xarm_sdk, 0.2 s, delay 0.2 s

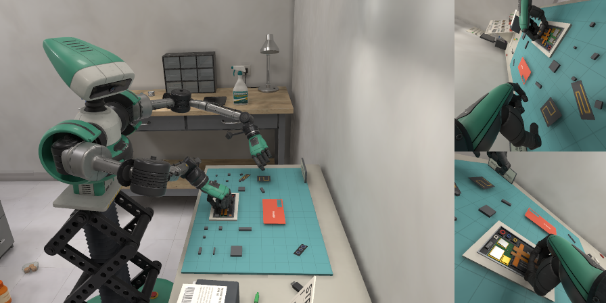R 462 -22 10, 9 1 -100, 99 -5 9, 0, tips 17 40 105, 19 51 106, 7 44 67, -10 40 60, -21 40 54. L 624 212 70, 44 0 -90, 0 100 0, 31, tips 16 -15 108, 16 -79 109, 6 -43 74, -10 -40 66, -21 -39 59. Base. Camera 583 -1165 752, -8 91 -40, 100 6 -4
right.set_servo_cartesian([461.9, -22.2, 9.7, 174.9, -0.8, 87.3])
right.set_gripper_position(0)
right.move_thumb(17.1, 40.3, 104.6)
right.move_index(19.5, 50.9, 105.9)
right.move_middle(6.9, 43.8, 67.2)
right.move_ring(-9.6, 40.2, 59.9)
right.move_little(-20.8, 40.2, 54.3)
left.set_servo_cartesian([623.6, 211.7, 69.8, -180.0, 26.3, 179.9])
left.set_gripper_position(272)
left.move_thumb(16.0, -15.2, 108.3)
left.move_index(15.7, -78.7, 108.7)
left.move_middle(6.5, -43.2, 73.9)
left.move_ring(-10.3, -40.3, 66.0)
left.move_little(-21.2, -39.3, 59.2)
base.move(0.0, 0.0, 0.0)

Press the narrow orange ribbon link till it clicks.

right.set_servo_cartesian([463.5, -22.3, 7.9, 175.2, -0.9, 87.4])
right.move_thumb(18.1, 45.6, 102.5)
right.move_index(20.4, 44.7, 103.9)
right.move_middle(6.9, 44.8, 63.2)
right.move_ring(-9.6, 41.2, 56.9)
right.move_little(-21.3, 41.6, 51.0)
left.set_servo_cartesian([625.5, 211.7, 68.7, -180.0, 26.2, 179.9])
left.set_gripper_position(274)
left.move_thumb(15.4, -14.5, 108.5)
left.move_index(15.7, -78.8, 108.7)
left.move_middle(6.5, -43.2, 74.0)
left.move_ring(-10.3, -40.7, 66.6)
left.move_little(-21.6, -39.0, 59.3)
